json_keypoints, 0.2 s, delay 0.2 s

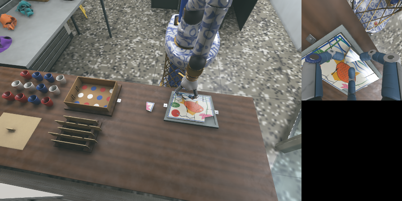R 364 27 46, -1 -1 -100, -37 93 -1, 42, tips 0 -29 133, 25 15 132, -25 15 133. Base. Camera 873 -97 753, -52 -8 -85, -15 99 0
{"arm": {"points": [364.3, 27.6, 165.9, 374.9, -2.4, 46.1, 352.1, 55.4, 45.8], "thumb": [0.0, -29.0, 132.6], "index": [24.9, 14.8, 132.4], "middle": [-25.3, 14.6, 132.9]}, "base": [0.0, 0.0, 0.000]}

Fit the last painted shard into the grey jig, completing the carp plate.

{"arm": {"points": [363.5, 27.3, 155.4, 374.1, -2.5, 35.5, 351.3, 55.1, 35.2], "thumb": [0.0, -29.2, 132.6], "index": [24.8, 14.3, 132.3], "middle": [-25.3, 14.7, 132.8]}, "base": [0.2, 0.0, 0.000]}
